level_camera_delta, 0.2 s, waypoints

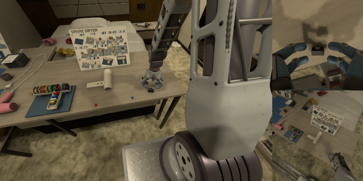R 105 521 459, 0 100 -1, 99 0 -15, 46, tips 18 -31 131, 18 31 131, -18 31 130, -18 -31 130. Base. Camera 559, 0 78 63, 100 0 0

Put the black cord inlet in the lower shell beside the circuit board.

R500511500500501500501t500499501i500500500m500499500r500500500
